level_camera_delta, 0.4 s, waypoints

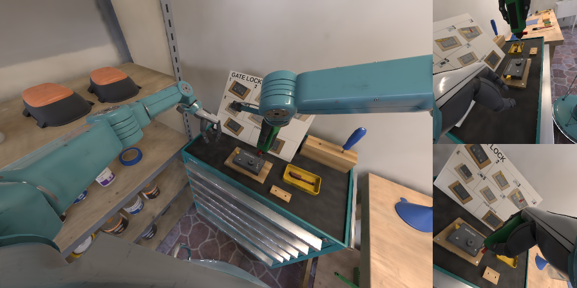R 167 336 343, 0 100 -2, 60 1 80, 35, tips 24 20 124, 23 72 125, 5 69 125. L -19 449 451, 5 91 -42, -99 0 -12, 13, tips 15 -27 125, 16 -66 125, 6 -43 74. Base. Camera 543, 0 73 69, 100 0 0

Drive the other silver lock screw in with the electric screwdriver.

R500510502500500500485t499526493i499483496m500489496 L500500500t500500500i500500500m500500500 B500500500
